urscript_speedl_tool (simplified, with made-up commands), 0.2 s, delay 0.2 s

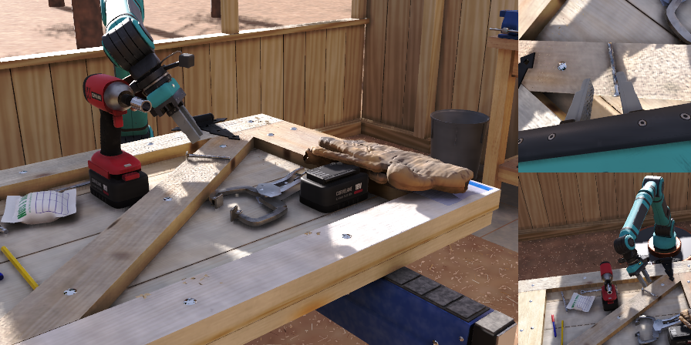R -139 362 1195, 56 83 -6, -2 -6 -100, 33. Camera 1292, -1 35 94, 100 2 0

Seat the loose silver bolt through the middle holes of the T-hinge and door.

speedl(in_tool([0.002, -0.003, -0.005, 0.00, 0.01, 0.01]), a=5)
rq_move(179)
